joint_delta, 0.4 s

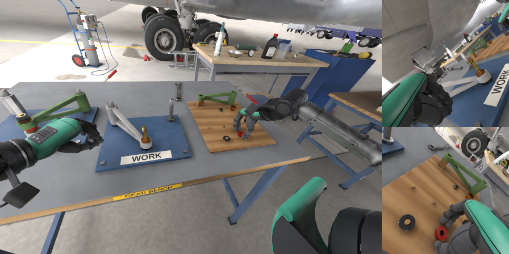R joints 137 117 -119 126 62 -68 27, 414 -469 15, 0 -1 -100, 97 -25 0, 34, tips 15 22 125, 24 71 126, 7 70 126, -10 40 66, -21 39 59. L joints -66 125 63 119 -12 -10 102, 532 10 56, 36 -47 -80, -48 65 -59, 0, tips 15 -41 123, 21 -51 125, 4 -50 125, -12 -51 122, -27 -53 110. Torso joints 179. Base. Head -31 30. Camera 169 -47 372, 63 -45 -64, -51 -86 11

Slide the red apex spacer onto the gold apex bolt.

R499500499500499501501475t500508500i500491500m500491500r500500500l500501499 Lt501497499i500502499m500500500r500500500l500500500 B500500500
